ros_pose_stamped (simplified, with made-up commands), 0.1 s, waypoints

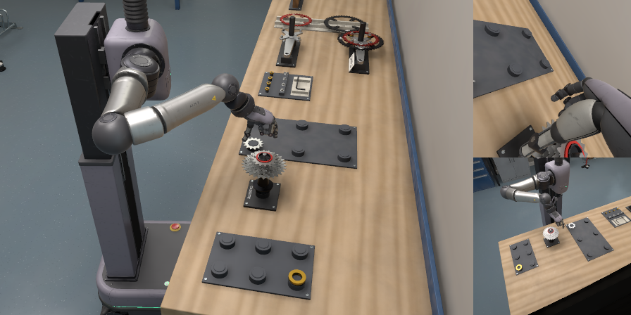R 399 -236 145, 0 7 -100, 99 16 1, 49, tips 13 -4 105, 13 80 105, 5 36 62, -8 34 55. Base. Camera 342 -1313 916, -1 79 -62, 100 1 0
pose: {position: {x: 0.3989, y: -0.2360, z: 0.1445}, orientation: {x: -0.646, y: -0.763, z: -0.027, w: 0.022}}
gripper: {position: 0.0495}
thumb: {thumb_x: 0.0131, thumb_y: -0.0041, thumb_z: 0.1048}
index: {index_x: 0.0130, index_y: 0.0796, index_z: 0.1052}
middle: {middle_x: 0.0051, middle_y: 0.0364, middle_z: 0.0621}
ring: {ring_x: -0.0082, ring_y: 0.0336, ring_z: 0.0552}
base: {forward: 0.0000, left: 0.0000, turn_left: 0.000}

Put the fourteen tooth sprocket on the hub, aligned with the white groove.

pose: {position: {x: 0.3892, y: -0.1436, z: 0.0858}, orientation: {x: -0.381, y: -0.924, z: -0.010, w: 0.010}}
gripper: {position: 0.0473}
thumb: {thumb_x: 0.0132, thumb_y: -0.0011, thumb_z: 0.1043}
index: {index_x: 0.0129, index_y: 0.0795, index_z: 0.1046}
middle: {middle_x: 0.0051, middle_y: 0.0366, middle_z: 0.0613}
ring: {ring_x: -0.0082, ring_y: 0.0341, ring_z: 0.0550}
base: {forward: 0.0006, left: 0.0001, turn_left: 0.000}
